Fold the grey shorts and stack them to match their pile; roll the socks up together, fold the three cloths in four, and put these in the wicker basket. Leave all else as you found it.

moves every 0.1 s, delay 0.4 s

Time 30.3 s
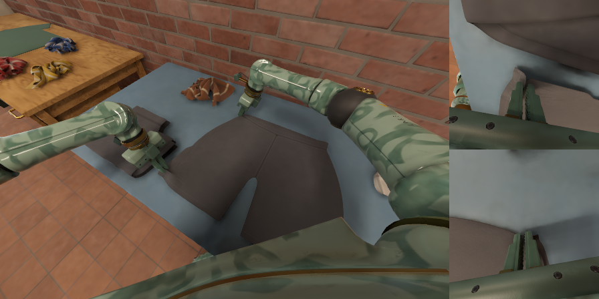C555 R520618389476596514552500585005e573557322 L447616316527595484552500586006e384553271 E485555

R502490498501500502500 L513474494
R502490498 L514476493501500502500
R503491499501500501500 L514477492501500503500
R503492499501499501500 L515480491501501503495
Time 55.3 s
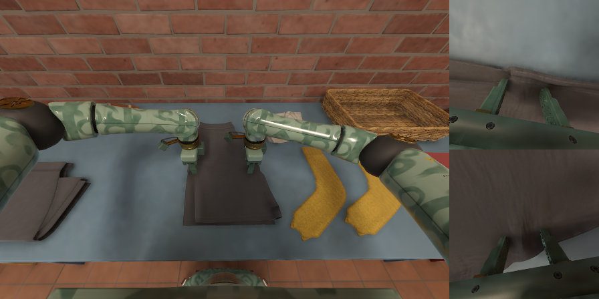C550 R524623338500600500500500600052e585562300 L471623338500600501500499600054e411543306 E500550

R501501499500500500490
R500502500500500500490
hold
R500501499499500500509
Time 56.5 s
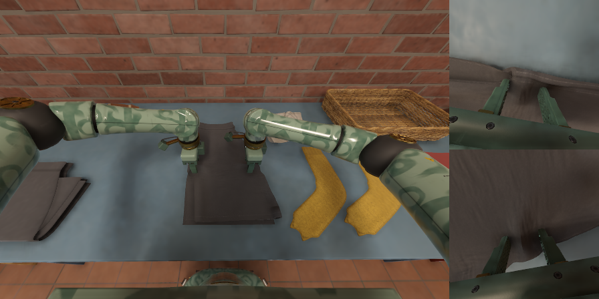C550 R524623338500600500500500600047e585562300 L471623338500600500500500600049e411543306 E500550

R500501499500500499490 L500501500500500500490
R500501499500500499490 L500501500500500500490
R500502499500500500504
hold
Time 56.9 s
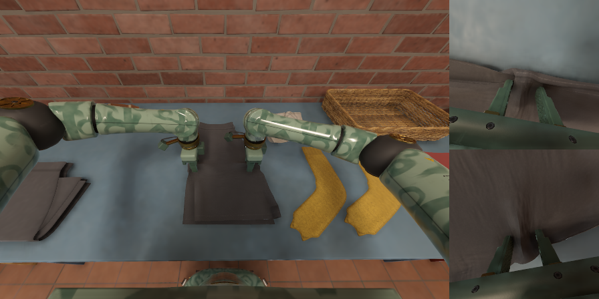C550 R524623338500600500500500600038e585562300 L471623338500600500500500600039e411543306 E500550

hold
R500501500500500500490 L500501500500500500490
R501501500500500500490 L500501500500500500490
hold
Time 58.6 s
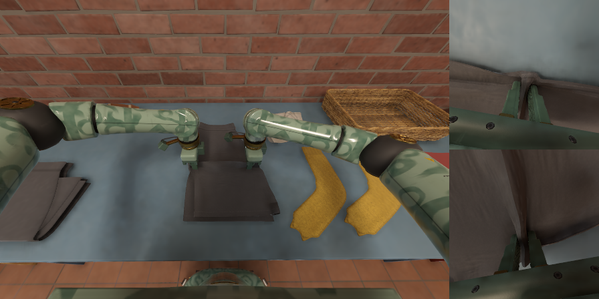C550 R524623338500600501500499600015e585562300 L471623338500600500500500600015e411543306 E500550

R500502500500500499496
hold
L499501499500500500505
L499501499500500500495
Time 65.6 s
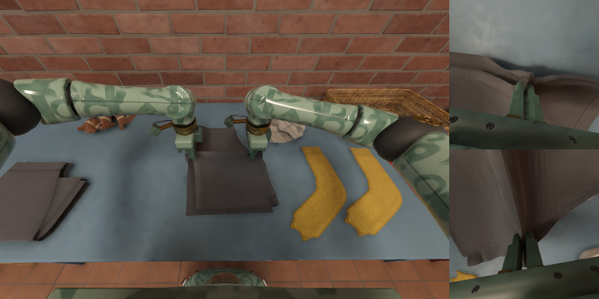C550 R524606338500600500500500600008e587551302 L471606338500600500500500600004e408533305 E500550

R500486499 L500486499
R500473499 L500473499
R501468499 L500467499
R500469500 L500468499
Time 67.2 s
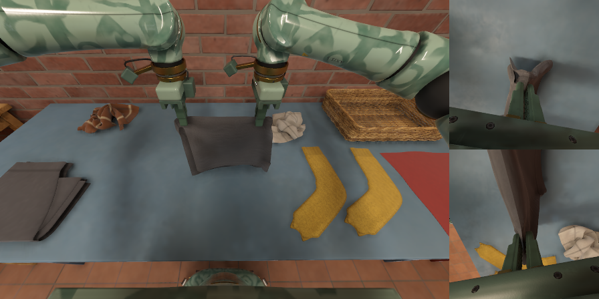C550 R524567338500600500500500600008e586526303 L471567338500600500501500600004e408511301 E500550

R500468499 L500468500
R500471500 L500471500
R500482500 L500482499
L500493499
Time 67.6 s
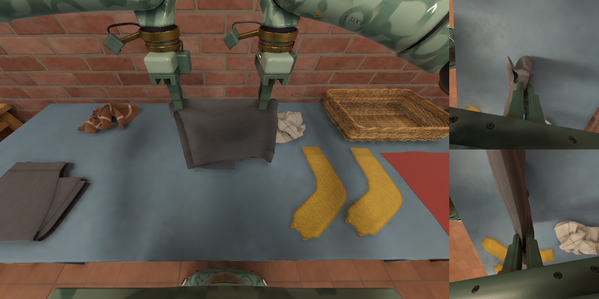C550 R524553338500600500500500600008e584516302 L471553338500600500501500600004e410504298 E500550

hold
hold
hold
hold
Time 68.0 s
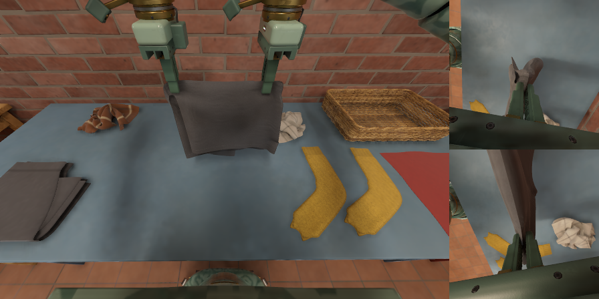C550 R524544338500600500500500600008e582508300 L471544338500600500501500600004e412498296 E500550

R501498499
hold
R501499499
hold
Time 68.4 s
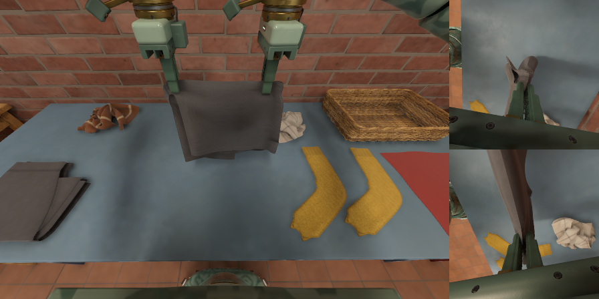C550 R524544338500600500500500600008e582508300 L471544338500600500501500600004e412498296 E500550

hold
R500499499
hold
hold
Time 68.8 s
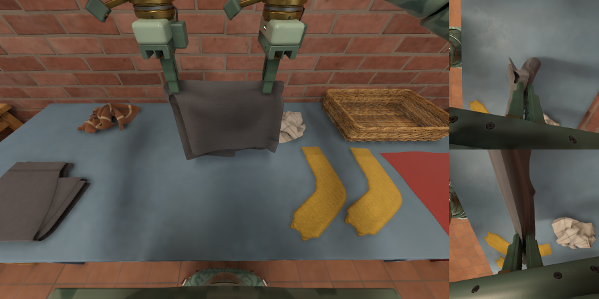C550 R524544338500600500500500600008e582508300 L471544338500600500501500600004e412498296 E500550

hold
hold
hold
hold
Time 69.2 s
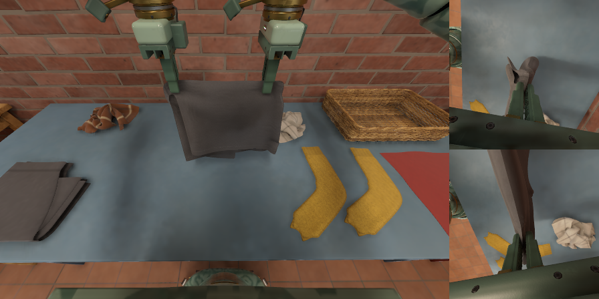C550 R524544338500600500500500600008e582508300 L471544338500600500501500600004e412498296 E500550

hold
hold
hold
hold
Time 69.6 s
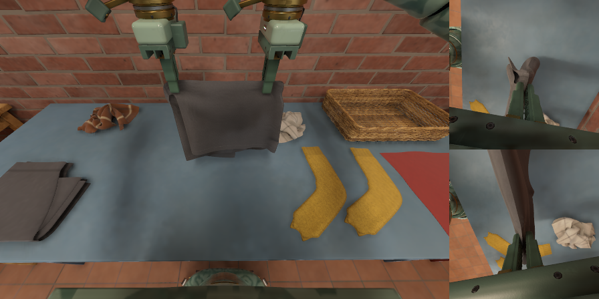C550 R524544338500600500500500600008e582508300 L471544338500600500501500600004e412498296 E500550

hold
hold
hold
hold
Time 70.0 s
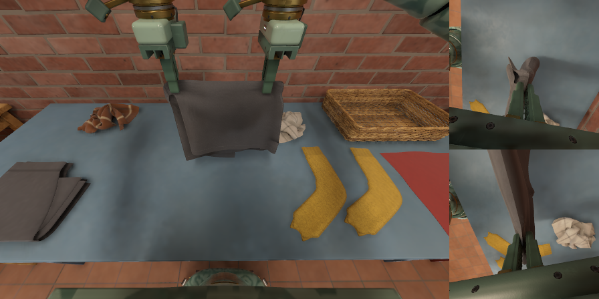C550 R524544338500600500500500600008e582508300 L471544338500600500501500600004e412498296 E500550

hold
hold
hold
hold
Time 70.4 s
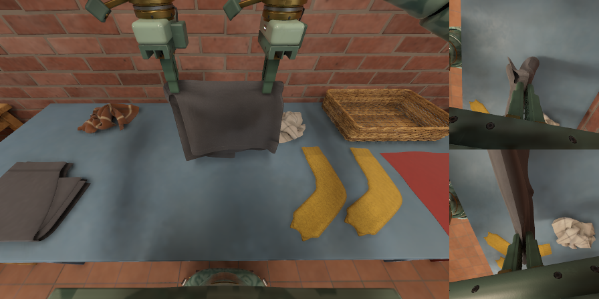C550 R524544338500600500500500600008e582508300 L471544338500600500501500600004e412498296 E500550

hold
hold
hold
hold
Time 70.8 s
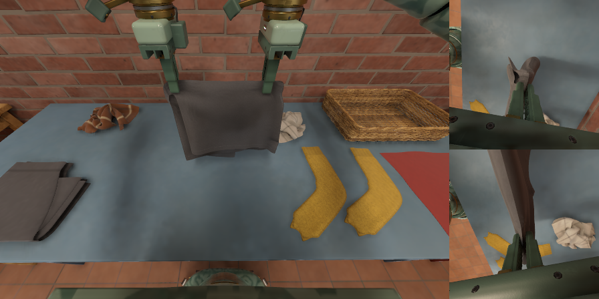C550 R524544338500600500500500600008e582508300 L471544338500600500501500600004e412498296 E500550

hold
hold
hold
hold
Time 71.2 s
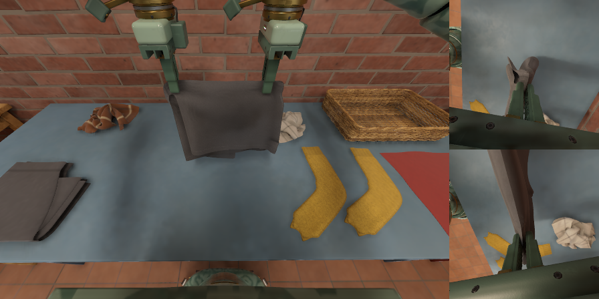C550 R524544338500600500500500600008e582508300 L471544338500600500501500600004e412498296 E500550

hold
B500501500
B500505500
B500510500
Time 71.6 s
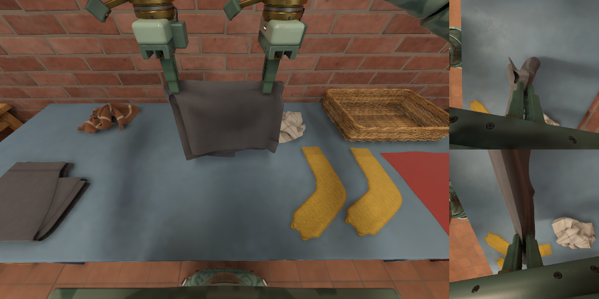C550 R524544338500600500500500600008e582508300 L471544338500600500501500600004e412498296 E500550

B499516500
B499521500
B499527500
B499532500
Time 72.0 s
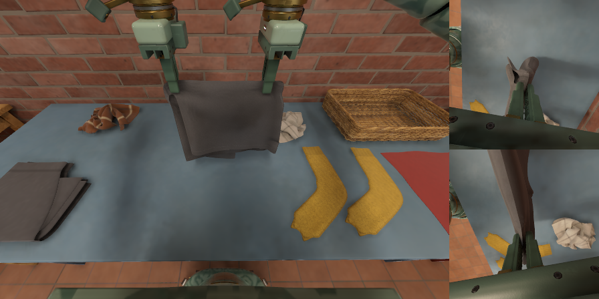C550 R524544338500600500500500600008e582508300 L471544338500600500501500600004e412498296 E500550

B499536500
B499541500
B499545500
B499549500
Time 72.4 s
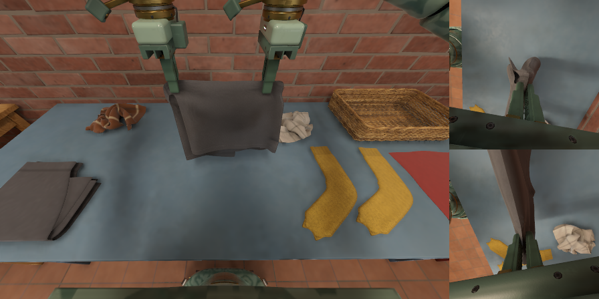C550 R524544338500600500500500600008e584508300 L471544338500600500501500600004e414498296 E500550

B499552500
B498556500
B498557500
B498560500
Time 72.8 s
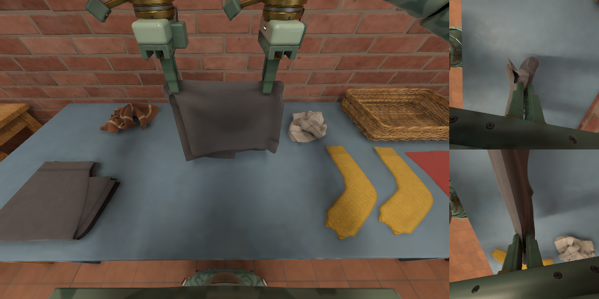C550 R524544338500600500500500600008e585508300 L471544338500600500501500600004e415498296 E500550

B498561500
B498564500
B499564500
B499564500
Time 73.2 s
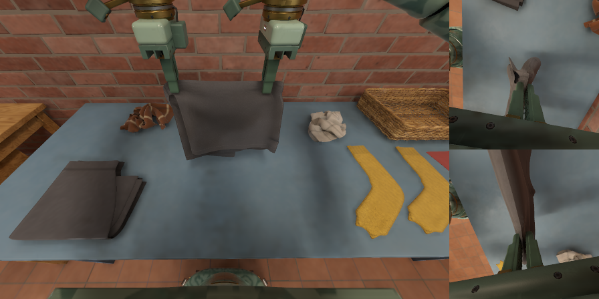C550 R524544338500600500500500600008e582508300 L471544338500600500501500600004e412498296 E500550

B498564500
B498564500
B498563500
B498562500
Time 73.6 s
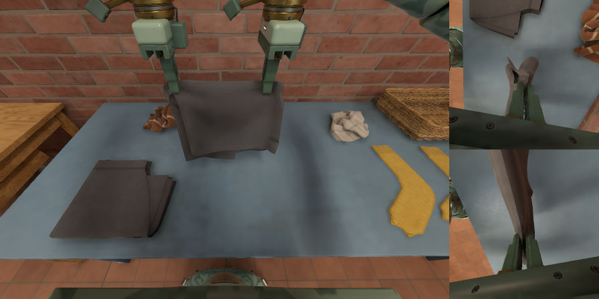C550 R524544338500600500500500600008e586508300 L471544338500600500501500600004e416498296 E500550

B498560500
B499557500
B499554500
B498551500
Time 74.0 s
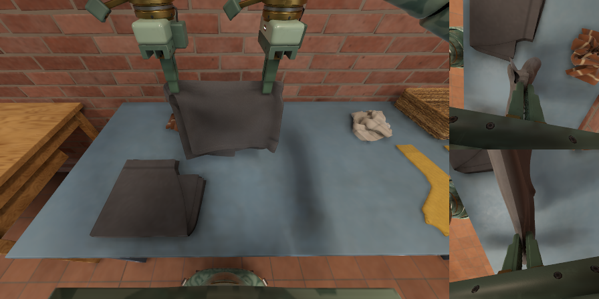C550 R524544338500600500500500600008e586508300 L471544338500600500501500600004e416498296 E500550

B498548500
B499544500
B499538500
B499534500
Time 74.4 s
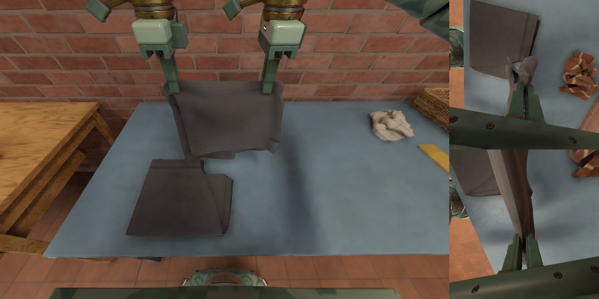C550 R524544338500600500500500600008e585508300 L471544338500600500501500600004e415498296 E500550

B499530500
B499525500
B499519500
B500514500
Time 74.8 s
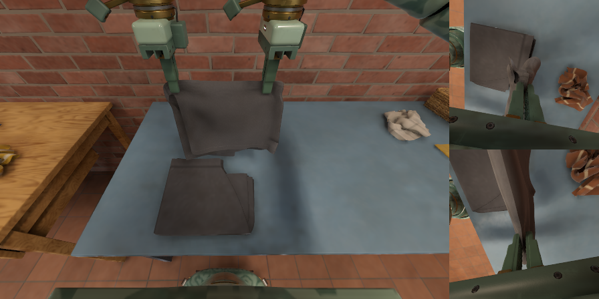C550 R524544338500600500500500600008e584508300 L471544338500600500501500600004e414498296 E500550

B500509500
hold
hold
hold
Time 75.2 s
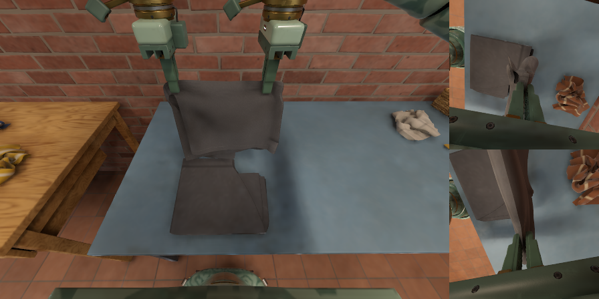C550 R524544338500600500500500600008e582508300 L471544338500600500501500600004e412498296 E500550

hold
hold
hold
hold
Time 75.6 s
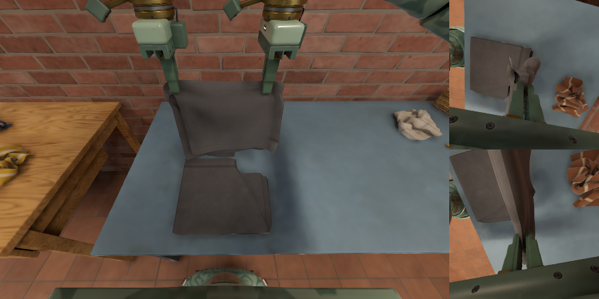C550 R524544338500600500500500600008e582508300 L471544338500600500501500600004e412498296 E500550

hold
hold
hold
hold
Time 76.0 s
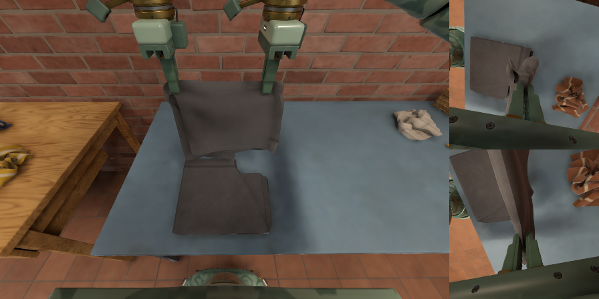C550 R524544338500600500500500600008e582508300 L471544338500600500501500600004e412498296 E500550

hold
hold
hold
hold
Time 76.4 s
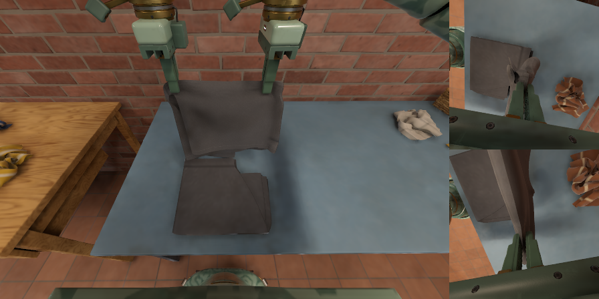C550 R524544338500600500500500600008e582508300 L471544338500600500501500600004e412498296 E500550

hold
hold
hold
hold
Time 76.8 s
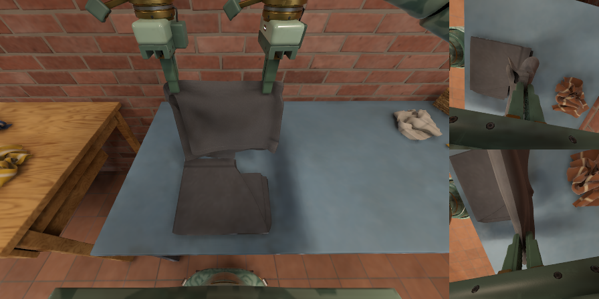C550 R524544338500600500500500600008e582508300 L471544338500600500501500600004e412498296 E500550

hold
R500500502 L500500502
R498505515 L498505515
R496510529 L496510529
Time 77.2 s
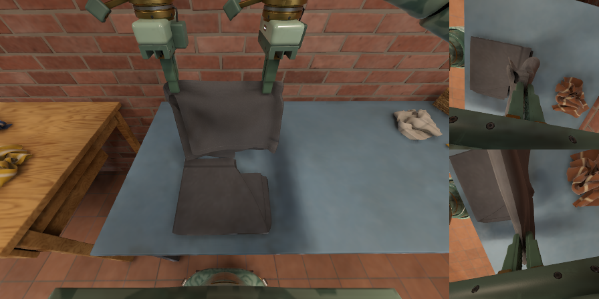C550 R524544338500600500500500600008e582508300 L471544338500600500501500600004e412498296 E500550

R496515534 L495515534
R496517530 L496516529
R497517520 L498517520
R498518512 L499518512
R499522505 L499522505
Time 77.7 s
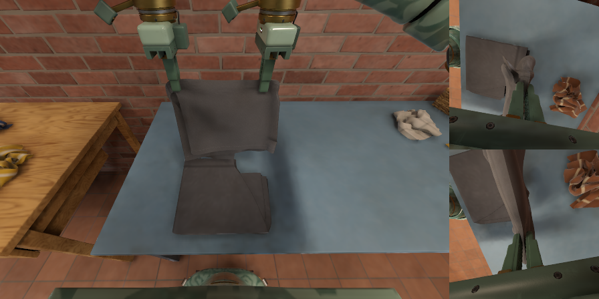C550 R523546344500600499500501600008e578511302 L470546345500600500500500600004e415501299 E500550

R500525500 L499525500
R501526497 L500526497
R501524496 L500524496
R500520492 L500520493
